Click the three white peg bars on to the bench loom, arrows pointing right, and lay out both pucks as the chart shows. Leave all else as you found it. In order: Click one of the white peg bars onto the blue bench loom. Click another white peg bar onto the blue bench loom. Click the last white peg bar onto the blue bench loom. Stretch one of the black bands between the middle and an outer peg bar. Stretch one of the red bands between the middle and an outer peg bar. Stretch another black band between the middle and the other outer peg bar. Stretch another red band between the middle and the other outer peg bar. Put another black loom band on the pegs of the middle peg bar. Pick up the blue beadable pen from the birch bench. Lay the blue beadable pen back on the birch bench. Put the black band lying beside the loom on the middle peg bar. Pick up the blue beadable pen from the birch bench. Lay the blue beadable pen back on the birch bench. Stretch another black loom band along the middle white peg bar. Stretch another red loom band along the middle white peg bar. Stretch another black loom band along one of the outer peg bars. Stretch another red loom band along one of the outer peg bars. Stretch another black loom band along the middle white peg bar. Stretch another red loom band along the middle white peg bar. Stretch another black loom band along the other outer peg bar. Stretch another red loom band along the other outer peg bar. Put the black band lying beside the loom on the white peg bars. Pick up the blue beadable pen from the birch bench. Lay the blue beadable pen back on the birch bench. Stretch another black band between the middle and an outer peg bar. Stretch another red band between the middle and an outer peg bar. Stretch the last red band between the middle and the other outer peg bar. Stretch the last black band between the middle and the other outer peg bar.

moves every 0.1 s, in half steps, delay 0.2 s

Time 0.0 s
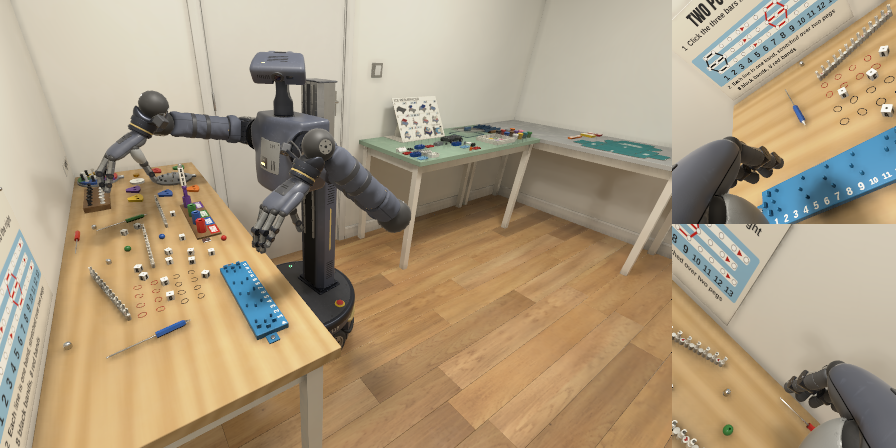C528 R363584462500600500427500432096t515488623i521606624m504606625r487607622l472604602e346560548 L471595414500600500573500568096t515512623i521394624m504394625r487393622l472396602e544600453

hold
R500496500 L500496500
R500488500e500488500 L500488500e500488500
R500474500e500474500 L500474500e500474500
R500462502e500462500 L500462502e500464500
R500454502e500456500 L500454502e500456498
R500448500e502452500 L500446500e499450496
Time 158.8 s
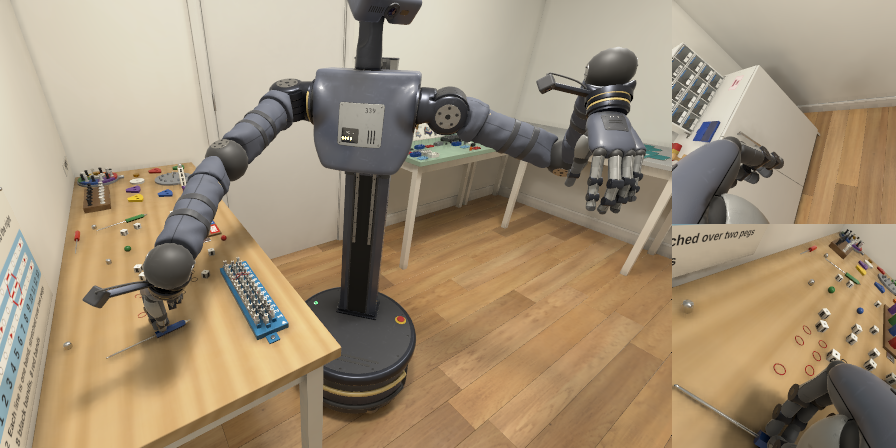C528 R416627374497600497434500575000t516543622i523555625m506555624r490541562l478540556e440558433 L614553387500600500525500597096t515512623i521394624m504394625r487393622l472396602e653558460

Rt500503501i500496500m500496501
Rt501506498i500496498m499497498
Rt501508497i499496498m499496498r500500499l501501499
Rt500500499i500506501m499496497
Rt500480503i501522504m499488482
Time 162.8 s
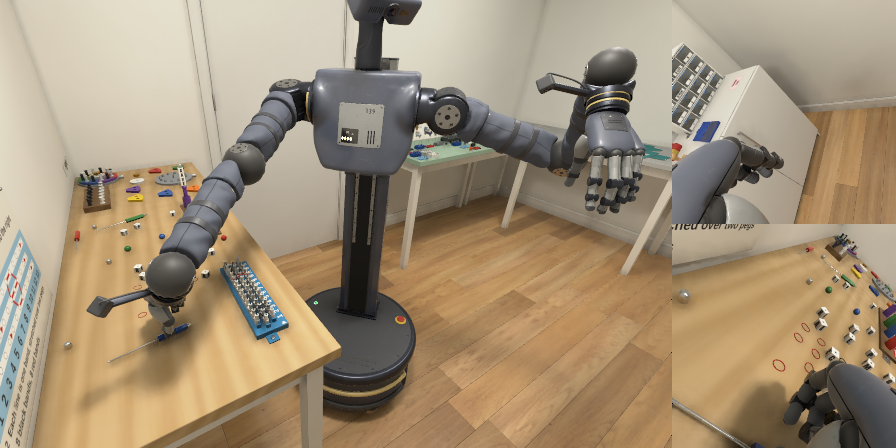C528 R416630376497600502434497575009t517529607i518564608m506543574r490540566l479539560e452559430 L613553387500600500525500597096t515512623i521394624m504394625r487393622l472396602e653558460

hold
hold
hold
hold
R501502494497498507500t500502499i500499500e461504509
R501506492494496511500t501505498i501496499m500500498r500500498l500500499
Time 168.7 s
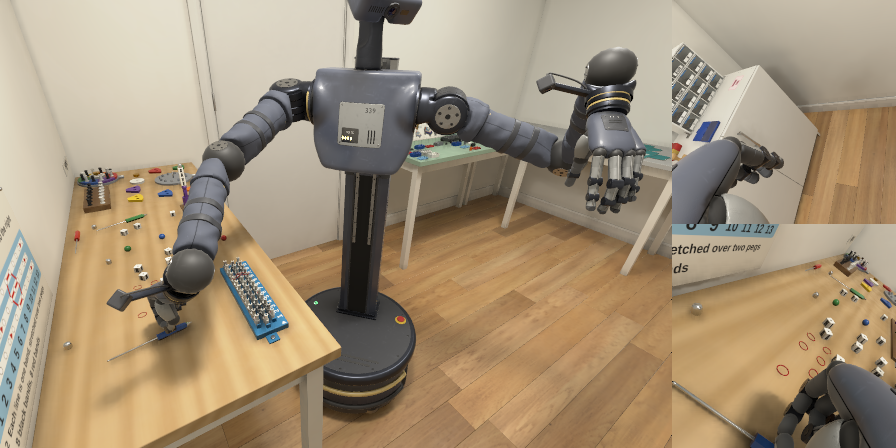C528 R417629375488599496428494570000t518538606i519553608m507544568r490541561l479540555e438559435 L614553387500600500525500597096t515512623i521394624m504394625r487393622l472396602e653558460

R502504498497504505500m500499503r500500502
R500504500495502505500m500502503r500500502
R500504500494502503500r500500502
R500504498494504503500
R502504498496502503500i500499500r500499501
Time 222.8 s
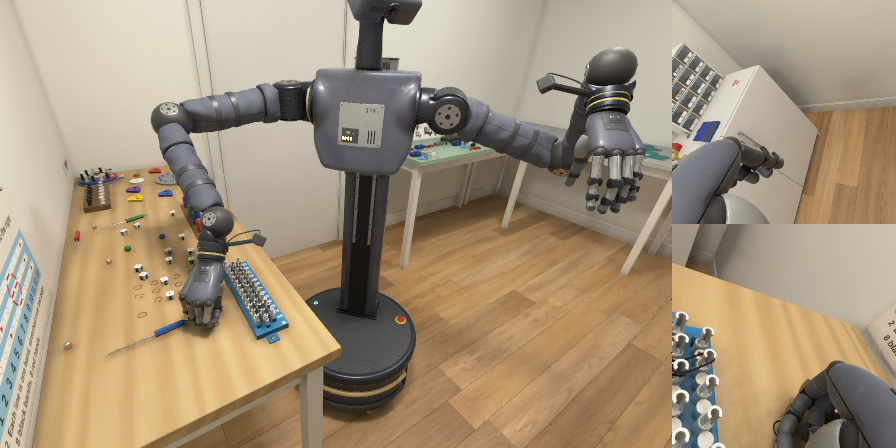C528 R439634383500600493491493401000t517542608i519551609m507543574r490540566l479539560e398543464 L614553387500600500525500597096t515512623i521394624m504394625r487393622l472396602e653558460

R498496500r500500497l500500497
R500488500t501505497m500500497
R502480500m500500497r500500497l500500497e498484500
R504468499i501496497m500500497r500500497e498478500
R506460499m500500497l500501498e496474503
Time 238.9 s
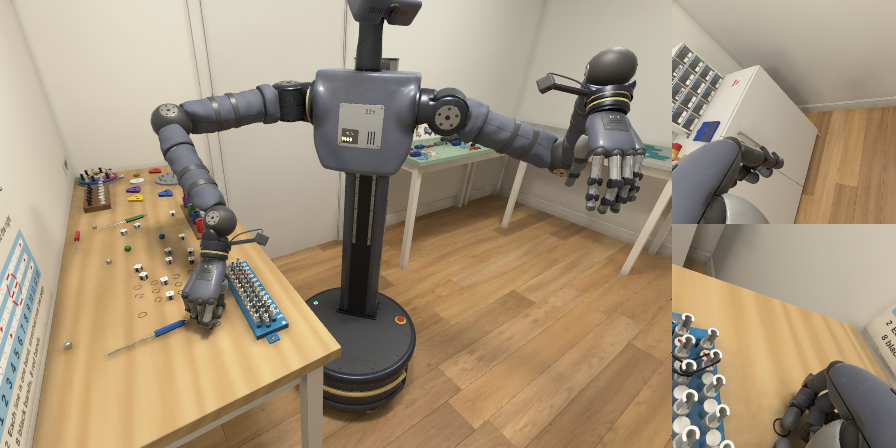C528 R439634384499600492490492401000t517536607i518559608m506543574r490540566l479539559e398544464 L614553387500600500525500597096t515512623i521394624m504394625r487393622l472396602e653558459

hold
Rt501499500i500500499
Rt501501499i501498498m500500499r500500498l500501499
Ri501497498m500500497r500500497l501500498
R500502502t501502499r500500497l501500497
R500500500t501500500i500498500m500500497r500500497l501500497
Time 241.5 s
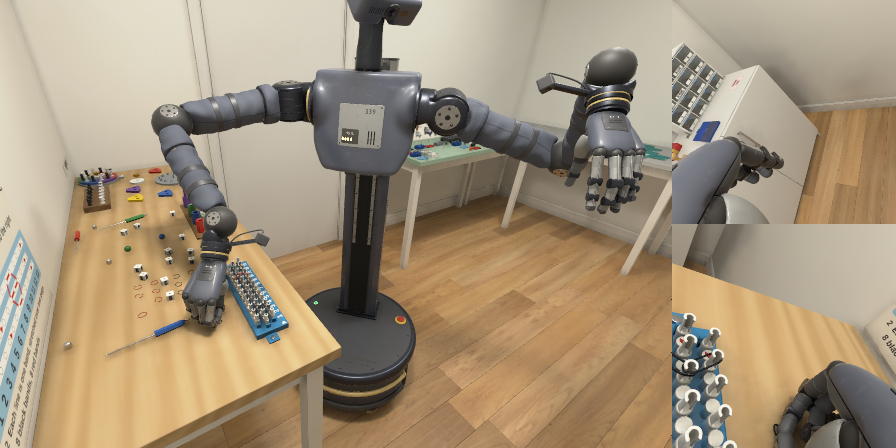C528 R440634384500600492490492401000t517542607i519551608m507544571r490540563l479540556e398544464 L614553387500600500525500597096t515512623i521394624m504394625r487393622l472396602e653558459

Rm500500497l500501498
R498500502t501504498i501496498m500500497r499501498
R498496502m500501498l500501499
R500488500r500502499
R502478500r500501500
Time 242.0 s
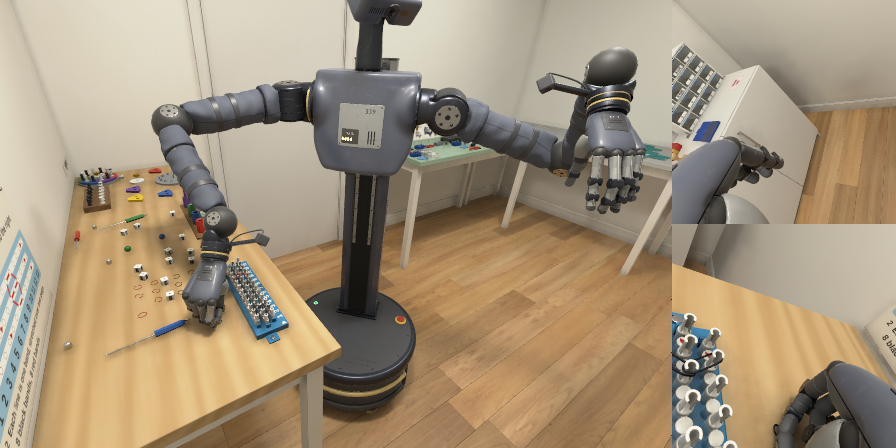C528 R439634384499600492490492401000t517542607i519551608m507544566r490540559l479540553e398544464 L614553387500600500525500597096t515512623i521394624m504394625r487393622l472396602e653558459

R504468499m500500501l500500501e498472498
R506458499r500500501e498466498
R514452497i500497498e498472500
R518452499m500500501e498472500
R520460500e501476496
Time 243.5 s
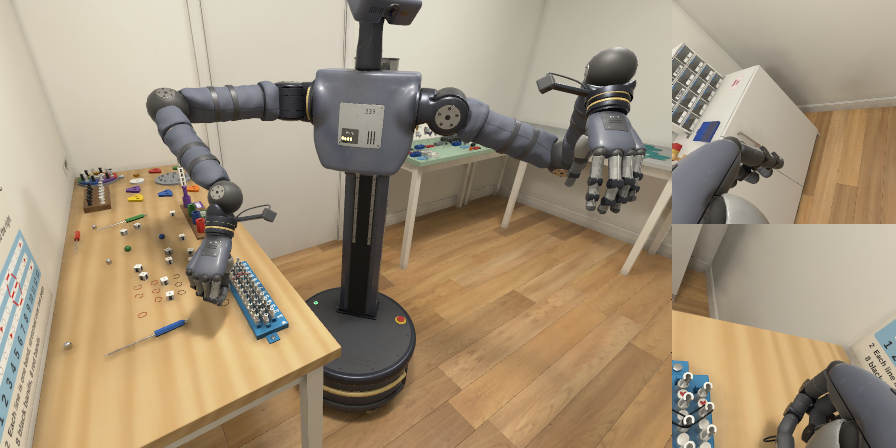C528 R443621383499600492490492401000t517542607i519551608m507544567r490542560l479541555e398536463 L614553387500600500525500597096t515512623i521394624m504394625r487393622l472396602e653558460

R481546495500500500500
R493526505t501503498
R500516510t501501499i500499499m500500502r500500501l500499501
R502514510t501498499i500503499m500501503r500498503l500500502
R501508506t500495500i499506500m500499506r500498504l500500502
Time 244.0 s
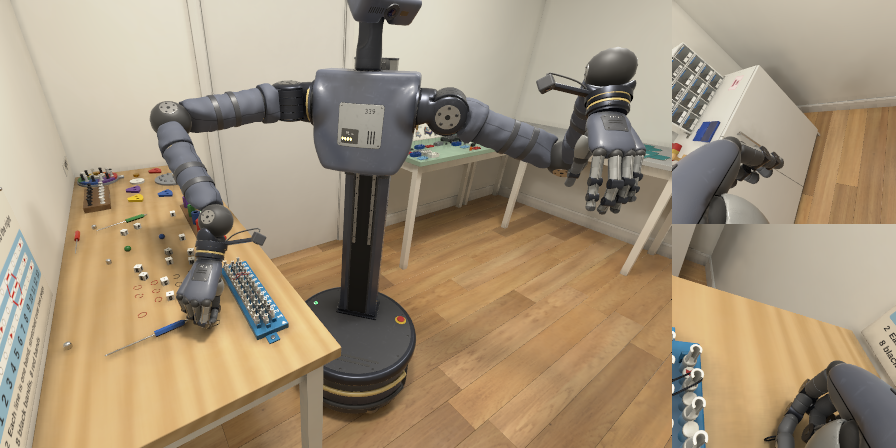C528 R439632381499600493490493401000t517542607i519551608m507544567r490542560l479541555e399543463 L614553387500600500525500597096t515512623i521394624m504394625r487393622l472396602e653558459

Rt500496500l500500502
R500498502t500497500m499499504r500500502l500500502
R500494502r500500502
R500486502l500500501
R501482504r500501501e498484500
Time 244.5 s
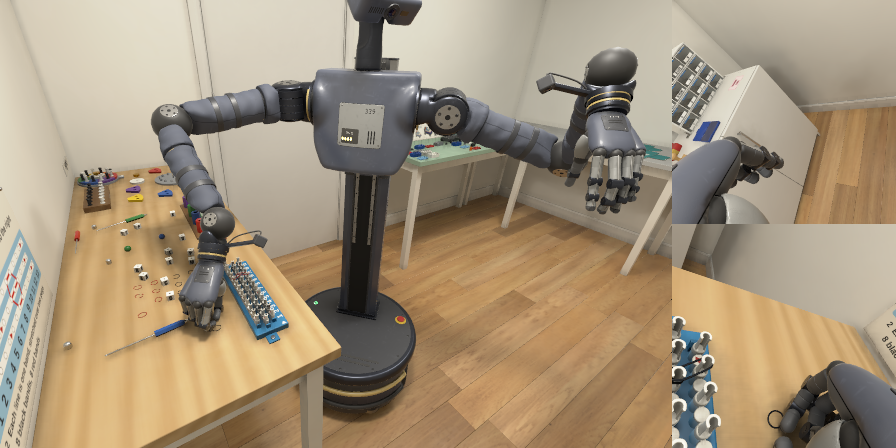C528 R439634382499600493490493401000t517537607i518557608m506543574r490540565l478540558e398544464 L614553387500600500525500597096t515512623i521394624m504394625r487393622l472396602e653558459

R501482504l501499501
R500484502
Rl500499501
R498496500
hold
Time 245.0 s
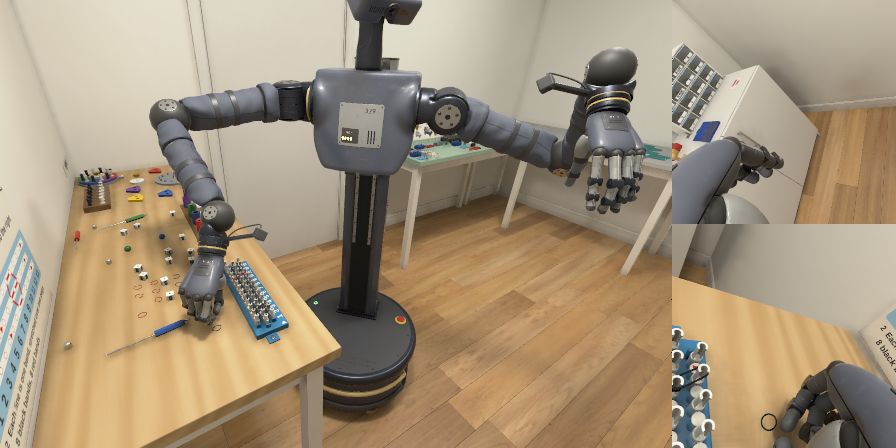C528 R439630383499600492490492401000t517536606i518557608m506543574r490540566l479539559e398541464 L614553387500600500525500597096t515512623i521394624m504394625r487393622l472396602e653558460

R500500500
hold
R504504497
R505508495
R509514494
R511518494502498500500
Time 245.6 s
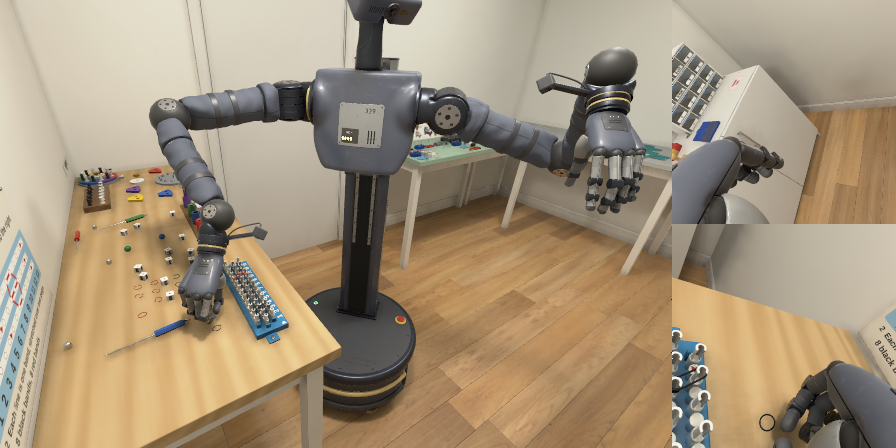C528 R439630383499600493490493401000t517536606i518557608m506543574r490541566l478539560e398541464 L614553387500600500525500597096t515512623i521394624m504394625r487393622l472396602e653558460

R507518495
R504514497
R502510500
R500506500
hold
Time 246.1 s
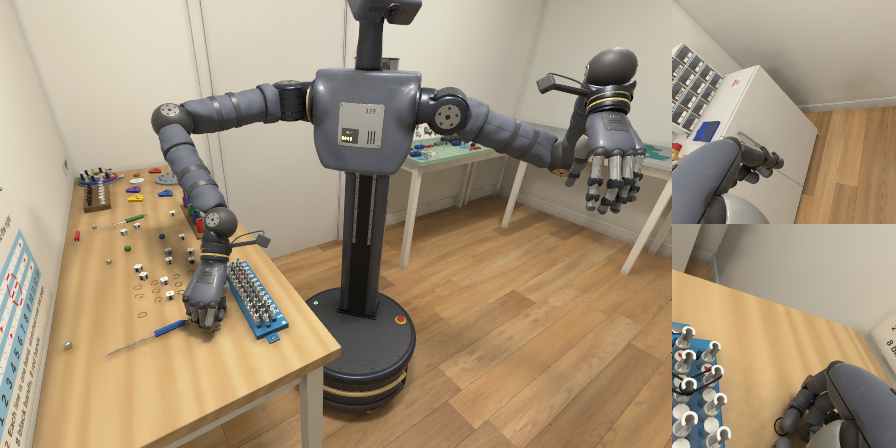C528 R441634382500600494491494401000t517536606i518557608m506543574r490541566l478539560e400544461 L614553387500600500525500597096t515512623i521394624m504394625r487393622l472396602e653558460

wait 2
R498500500t500503500i500496500
Ri500495500
Rt500504501i501495500
Rt500503500i501495499
Rt500503500i501495499
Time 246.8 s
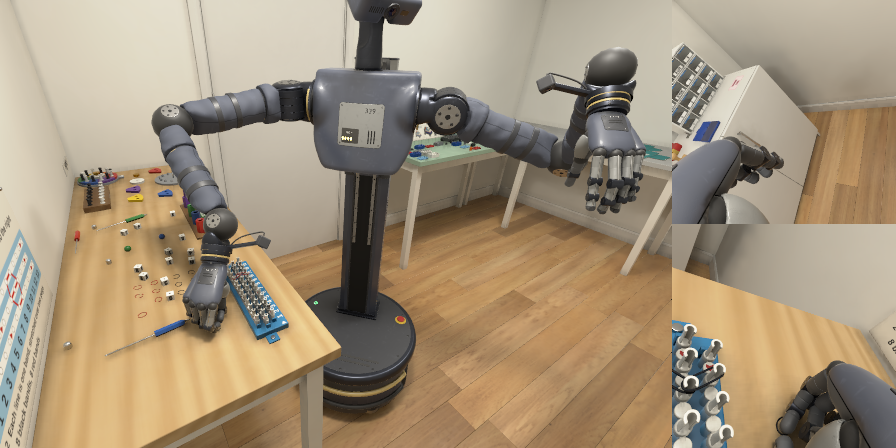C528 R441634382500600493491493401000t517539606i519554608m506543574r490541566l478539560e400544461 L614553387500600500525500597096t515512623i521394624m504394625r487393622l472396602e653558460

Rt500504500
Ri500495499
R500502500t500505500
Rt500502498i500497498
Rt501505496i501495496m500500498r500500497l501501498
R500500500m501500497
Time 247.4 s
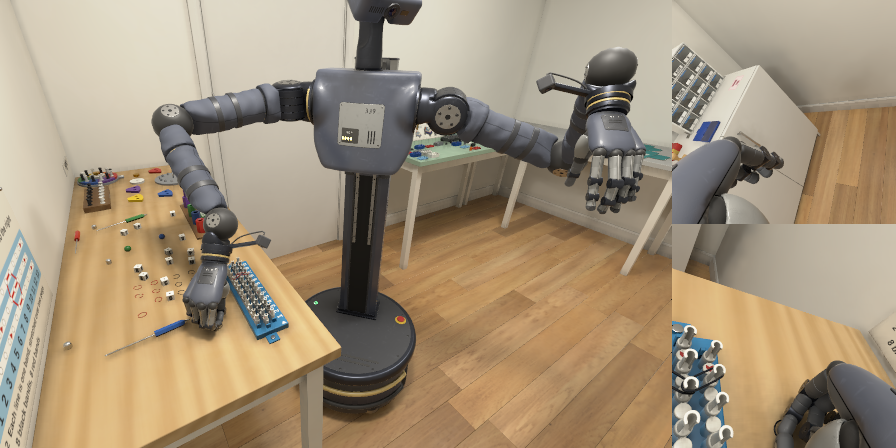C528 R441634382500600493491493401000t517541608i519551609m506543574r490541566l478539560e400544462 L614553387500600500525500597096t515512623i521394624m504394625r487393622l472396602e653558460

R500496500t501505497m500500497r500500497l501500497
R500488500t501505498m500500497r500500497l500500498
R502478500i501496498m500500497l500500498
R502468500t501504498m500500497r500501497l500500498
R504460499l500501498e496470501
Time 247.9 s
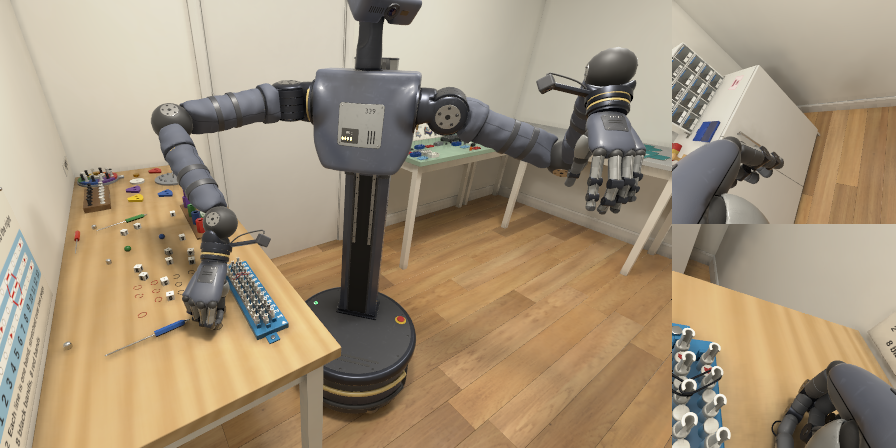C528 R441633382500600493491493401000t517541607i519551608m506543570r490540562l479540556e400543462 L614553387500600500525500597096t515512623i521394624m504394625r487393622l472396602e653558460

R508454501
R514452501
R514458501
R513468502
R508484501
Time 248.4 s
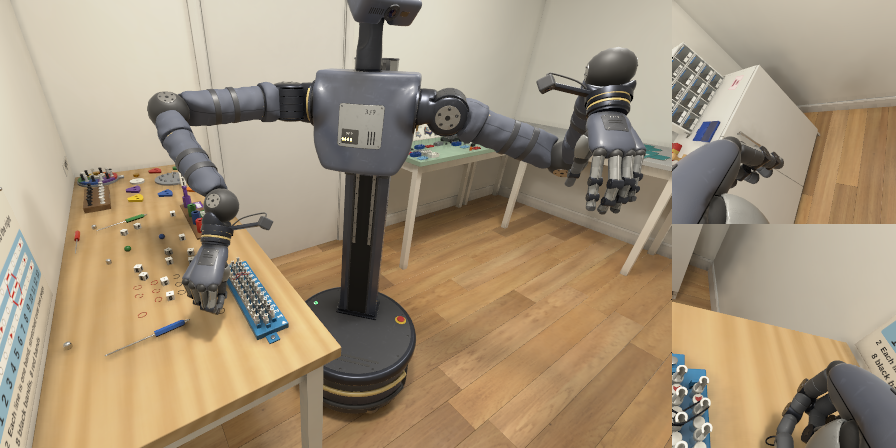C528 R444621382500600493491493401000t517541607i520551608m506543568r491541560l479541554e398535463 L614553387500600500525500597096t515512623i521394624m504394625r487393622l472396602e653558459

R502496500
hold
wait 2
R502500500
R508498501496494499500
R516498501491486498500
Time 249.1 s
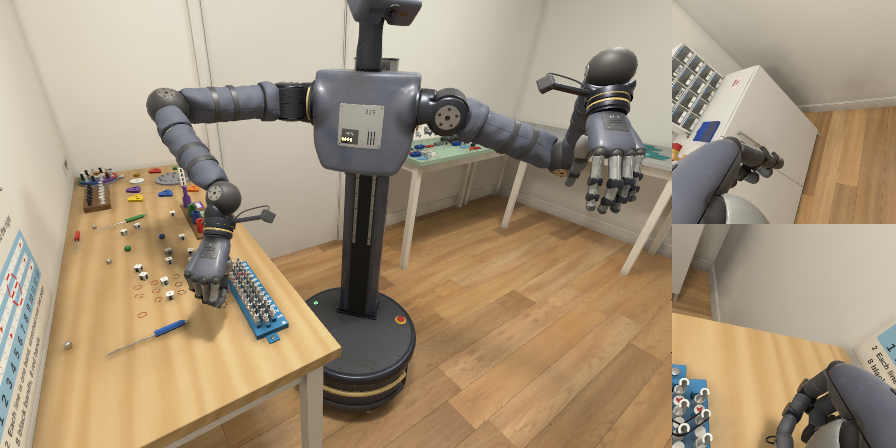C528 R445618382500600493491493401000t517541607i520551608m506543568r491541560l479541554e398534463 L614553387500600500525500597096t515512623i521394624m504394625r487393622l472396602e653558459

R527498501485476497500
R535496500481468495500
R536496499481466495500e494518513
R536498499481466495500e494520513
R536498497479466496500e493524516
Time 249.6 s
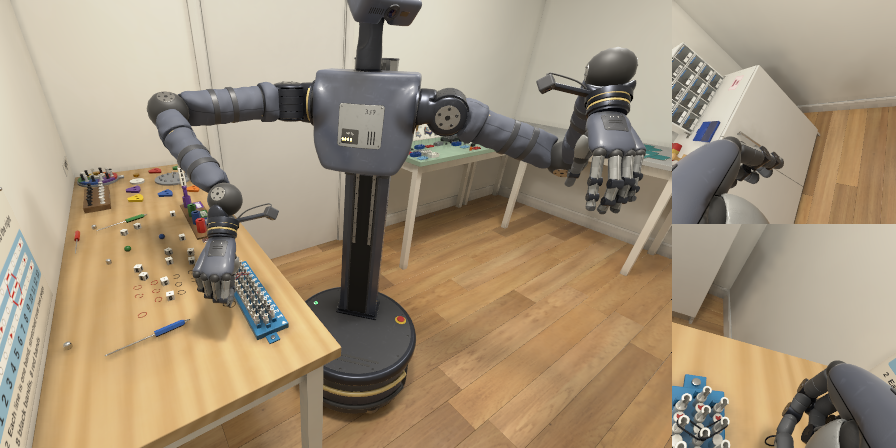C528 R451618381505598482510482402000t518541607i520551608m506543568r491541560l479541554e396538466 L614553387500600500525500597096t515512623i521394624m504394625r487393622l472396602e653558460

R536500499479466494500
R536496497479466494500
R535498500481466495500
R530504499483470495500
R524510500487476496500
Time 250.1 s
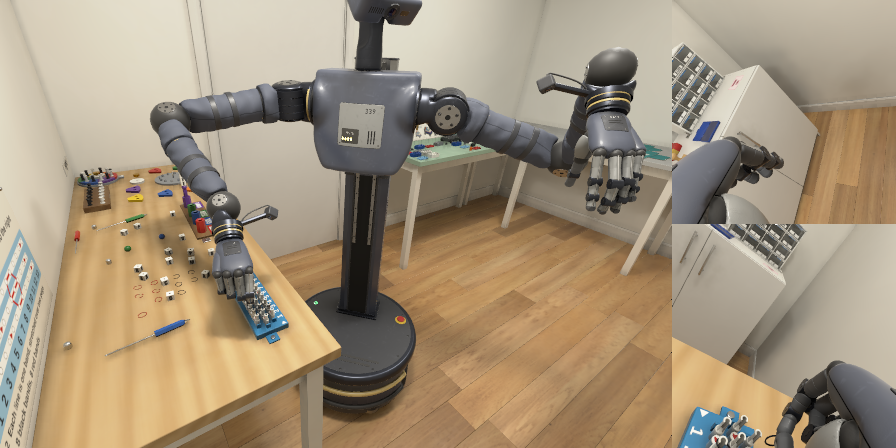C528 R461617380517593468538464415000t518541607i520551608m506543568r491541559l479541554e395546470 L614553387500600500525500597096t515512623i521394624m504394625r487393622l472396602e653558459

R514520499493486497500
R504526501496496499500
R499524504
R495514507
R494508509
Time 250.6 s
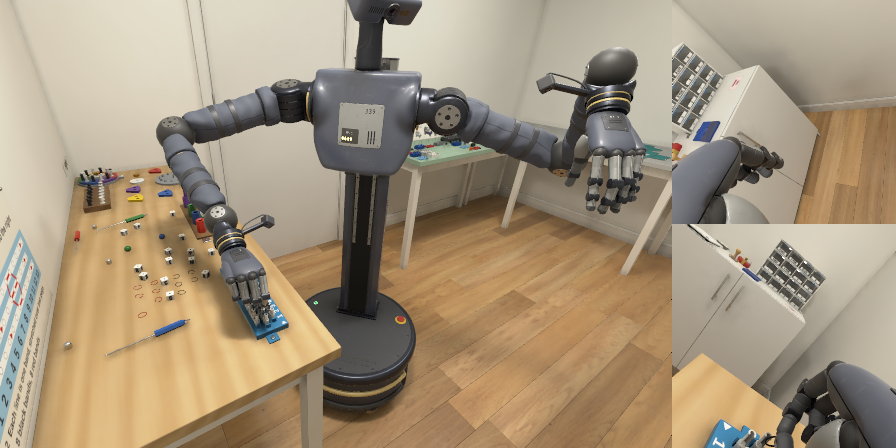C528 R466621380524590463549456425000t518541607i520551608m506543568r491541559l479541554e396555472 L614553387500600500525500597096t515512623i521394624m504394625r487393622l472396602e653558459

R494508513r499500501l500500501
R492508514
R494508513502500502500
R497508515504502509500
R499508516505504517500
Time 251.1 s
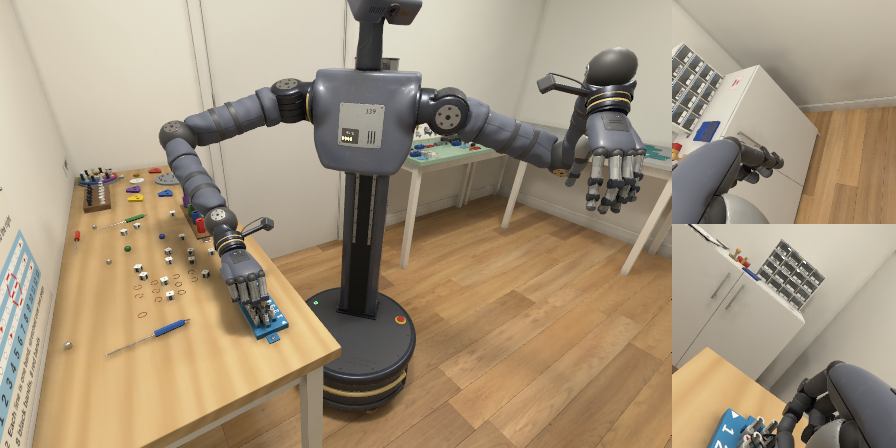C528 R465622382523590463549456425000t517543607i519552609m506543568r490541560l478541555e395555474 L614553387500600500525500597096t515512623i521394624m504394625r487393622l472396602e653558460

R504506513507504527500
R508506511508506535500
R509504506509506539500t502502498i500497498m500500501e529438436
R507504505509508539500r500500501l501499500e535438435
R505502505509508539500t502503498
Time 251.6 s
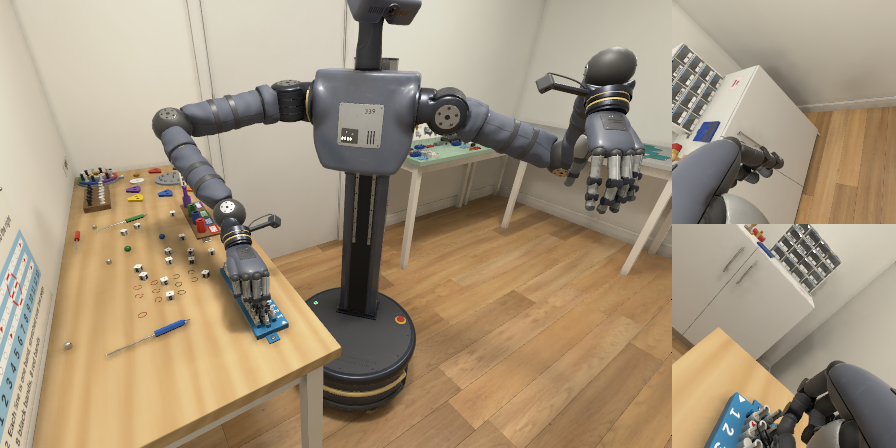C528 R464623385501594467554472421000t516541607i520551608m506543567r490541560l478541555e398542463 L613553387500600500525500597096t515512623i521394624m504394625r487393622l472396602e653558459

R505502507509508539500e539462446
R502502510509506537500r500500499e533486459
R498500511507504529500e518500478
R493500516505502517500e502506498
R491500516i501498499e492510510
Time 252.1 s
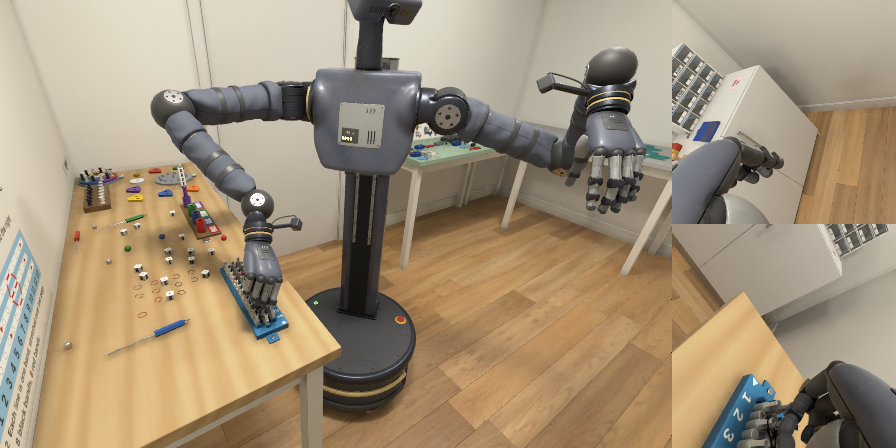C528 R464623386468591475555496416000t516541606i519552608m506543568r490541561l479540555e407535452 L614553387500600500525500597096t515512623i521394624m504394625r487393622l472396602e653558460

R488500510t501503499
R486500503
R489498496
R491500496t501503498
hold
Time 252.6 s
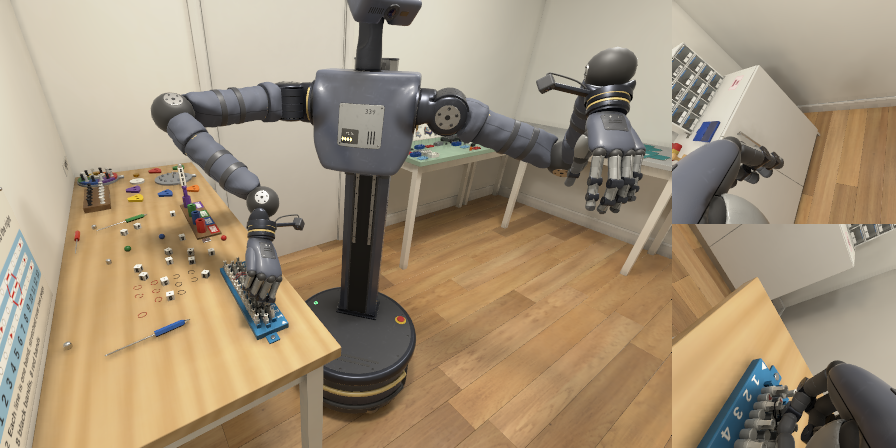C528 R461623389464590476555500416000t517541606i520552608m506543568r490541560l479540555e405536454 L614553387500600500525500597096t515512623i521394624m504394625r487393622l472396602e653558459

hold
Rt501503499
Ri500496498
hold
R500498500
R500496500
R500492498
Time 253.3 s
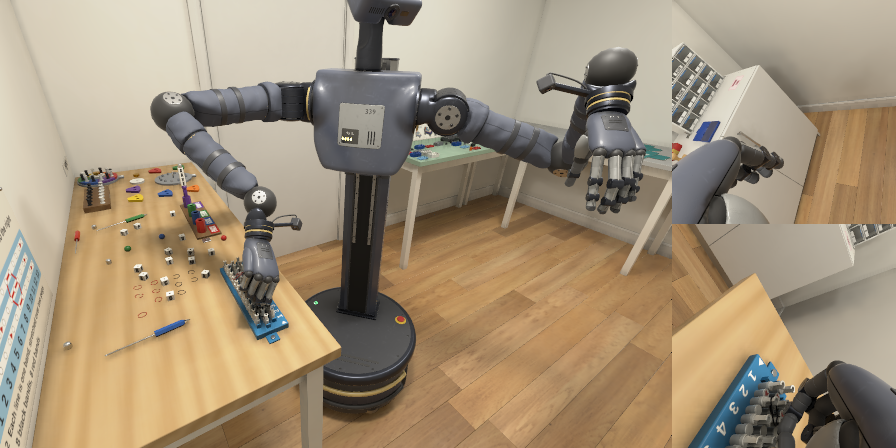C528 R460623388463590477554500416000t517541606i519552608m506543568r490541560l479540555e405536454 L614553387500600500525500597096t515512623i521394624m504394625r487393622l472396602e653558459

R500492498
hold
hold
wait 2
R500504502i500497498
R500506502
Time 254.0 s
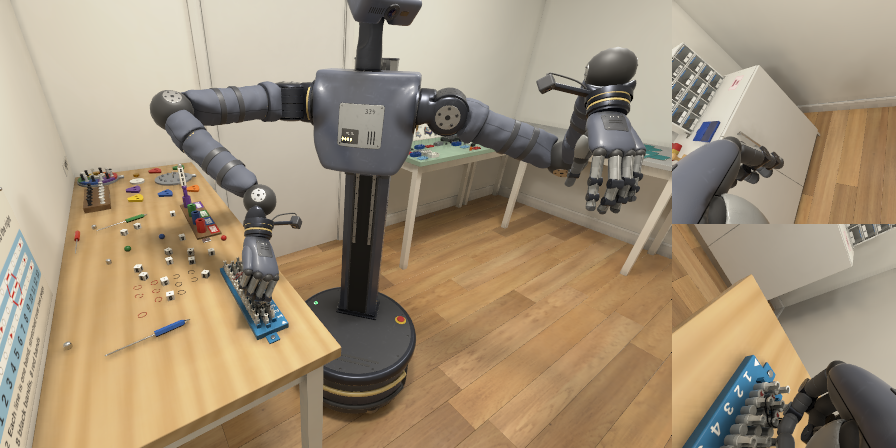C528 R460622388463590477554500416000t517541607i519552608m506543568r490541560l479540555e405535454 L614553387500600500525500597096t515512623i521394624m504394625r487393622l472396602e653558459

R500506500
R500504500t501503498i501498498
R500504500
Ri501498499
Rt501502499
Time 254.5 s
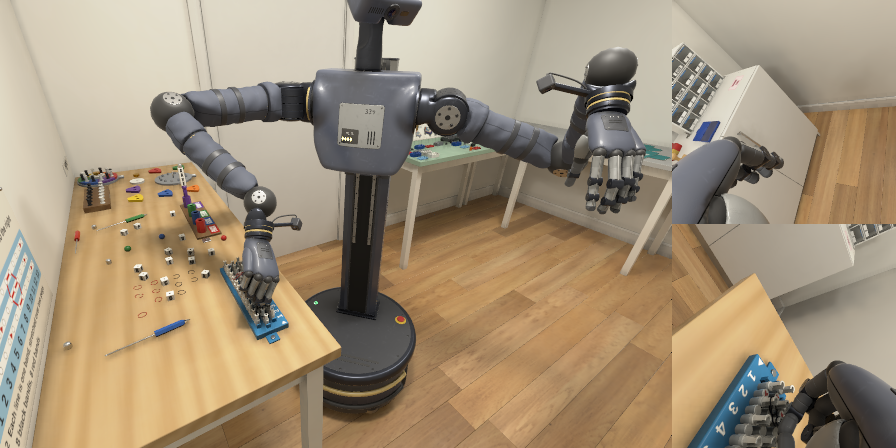C528 R460623388463590477554500416000t517541606i519552608m506543568r490541560l479540555e405536454 L614553387500600500525500597096t515512623i521394624m504394625r487393622l472396602e653558459

hold
hold
R500502500t501503499
Ri500497499
hold
Rm500500499
Rt501504499i500496498
hold
hold
R498504500
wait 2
R498498500
R500492500
R498484500500504498500t501500499i500501498m500500502r500500501l500500501
R498478500499510496500t501493500i499508499r500499503l500500502
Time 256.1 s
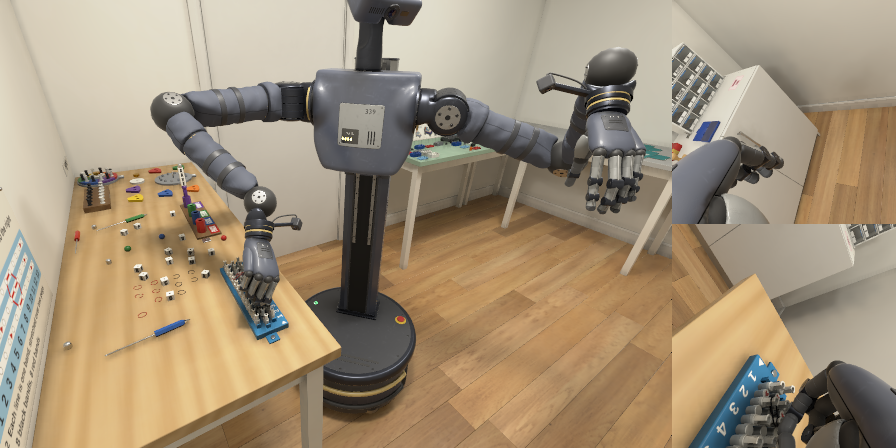C528 R460622388463590477555500416000t516541607i519552608m506543567r490541560l479540555e405535454 L614553387500600500525500597096t515512623i521394624m504394625r487393622l472396602e653558459

R494480501499518494500t501487501i498513500m500500502r500499505l501498503
R490484502499526492500t500488500i498512500m500500502l501499503
R489490504498532490500i499507500m500500502l500500502e498506502
R489492504498536490500m500500504e500508500
R486494503496536491500r500500501l500500501e500510500
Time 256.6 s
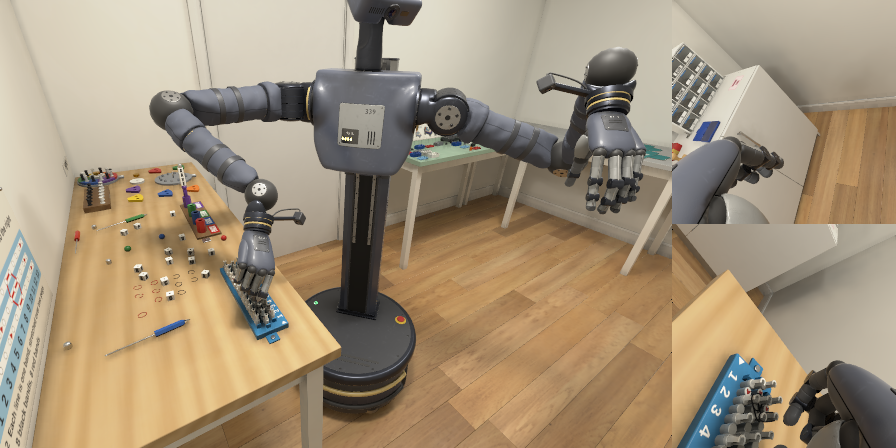C528 R459618389465592481541497409010t517529607i517565608m506543570r490540565l479538558e404535455 L614553387500600500525500597096t515512623i521394624m504394625r487393622l472396602e653558459

R486494503496536489500e498512502
R487494504498538488500e500510500
R487494504498538488500e500510500
R487494504498536488500e502512500
R484494503498536488500e502510500
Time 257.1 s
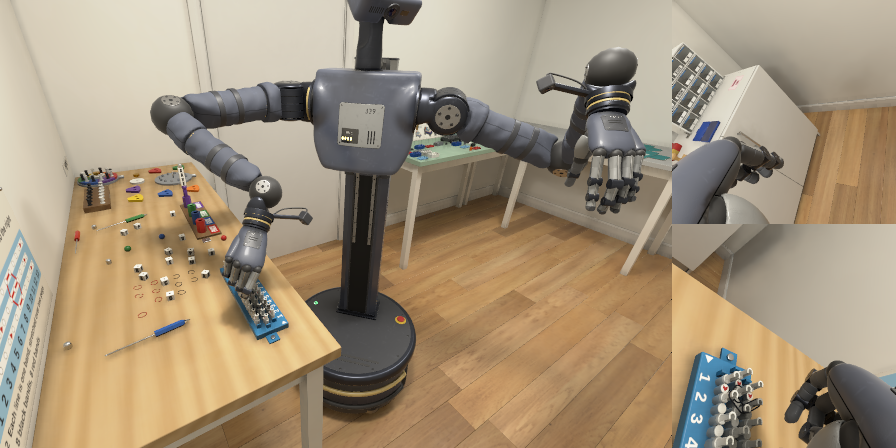C528 R455616390471595491504492400012t517528606i517566607m506543574r490540566l479539560e403538456 L614553387500600500525500597096t515512623i521394624m504394625r487393622l472396602e653558460

R484492503498536490500e504508497
R485494505498536490500e502504498
R487494504498536488500
R486492503496538489500
R485494505498538490500
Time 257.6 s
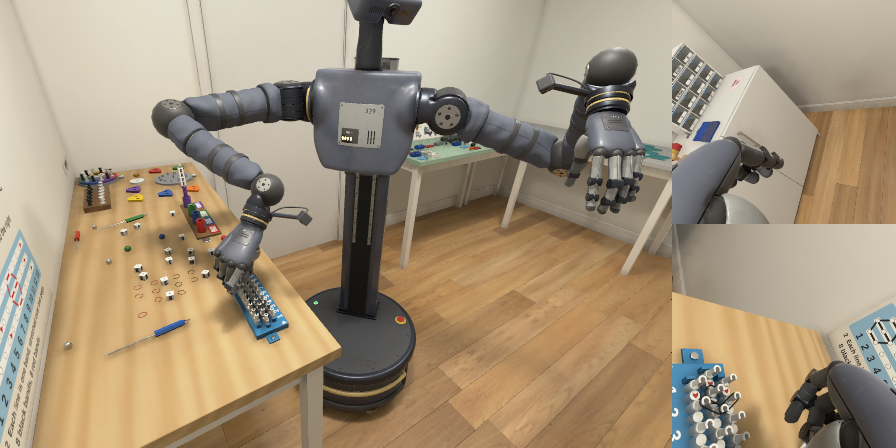C528 R451615391480598498470491405012t517528606i517566607m506543574r490540566l479539560e404540456 L614553387500600500525500597096t515512623i521394624m504394625r487393622l472396602e653558459

R485494505498536490500
R485494505498536488500
R485494505498536488500
R485492505498536488500e504500497
R485494505498536488500
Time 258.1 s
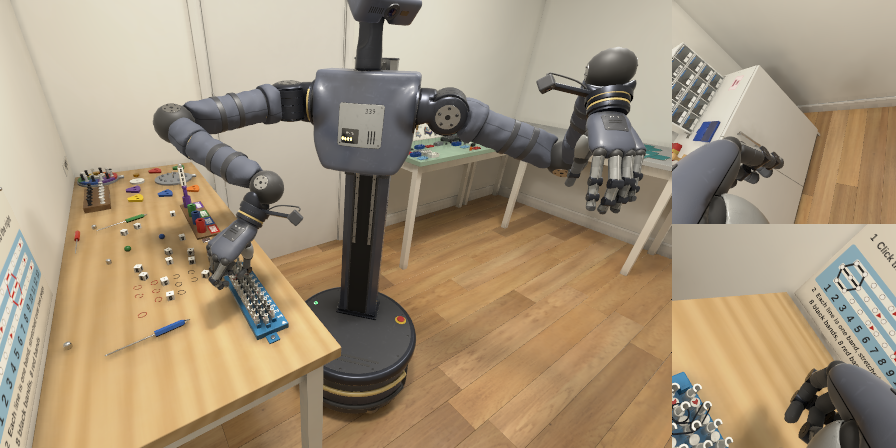C528 R448613393490599501439494421012t517528606i517566607m506543574r490540566l479539560e404543456 L614553387500600500525500597096t515512623i521394624m504394625r487393622l472396602e653558459

R487494504496536491500
R487496504498532490500
R491496504499524492500
R492496503499516496500
R496498501500508498500
